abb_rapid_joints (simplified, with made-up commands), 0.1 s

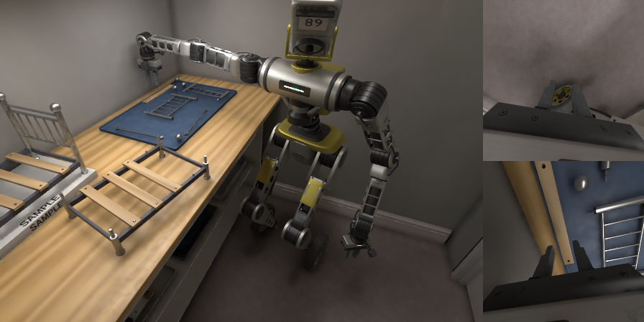R joints 88 97 -76 28 -100 95 -84, 116 -796 882, 0 0 -100, -25 97 0, 36. L joints -33 18 -2 64 -153 33 -146, 50 349 350, 0 0 -100, 71 -71 0, 30. Torso joints 307. Base. Camera 906 397 1430, -62 -48 -62, -62 79 0
T_ROB_R: MoveAbsJ [87.5,96.8,-76.1,27.5,-100.0,95.5,-84.3], v10, fine, tool0;
T_ROB_R: g_MoveTo 35.7;
T_ROB_L: MoveAbsJ [-32.7,17.9,-1.8,64.1,-153.4,32.5,-146.5], v10, fine, tool0;
T_ROB_L: g_MoveTo 30.3;
Set_torso [306.9];
Set_base [0.0,0.0,0.0];

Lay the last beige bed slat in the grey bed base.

T_ROB_R: MoveAbsJ [87.4,96.4,-79.2,26.7,-97.1,93.9,-85.1], v150, fine, tool0;
T_ROB_R: g_MoveTo 0.0;
T_ROB_L: MoveAbsJ [-32.7,17.9,-1.8,64.2,-153.5,32.6,-146.4], v10, fine, tool0;
